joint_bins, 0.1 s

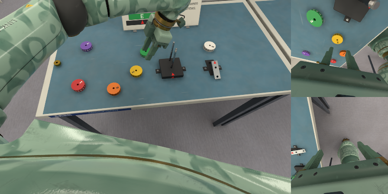R joints 130 92 -125 124 -127 108 -124, 340 -423 186, 0 0 -100, -84 -54 0, 110. L joints 87 6 -91 64 133 -138 48, 506 92 130, -19 36 -91, -89 -46 1, 40. Torso joints 348. Base. Head 12 64. Camera 123 13 543, 42 9 -90, 22 -98 0

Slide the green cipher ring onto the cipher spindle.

128 128 128 128 128 128 128 255 123 138 137 136 113 148 135 185 128 128 128 128 128 128
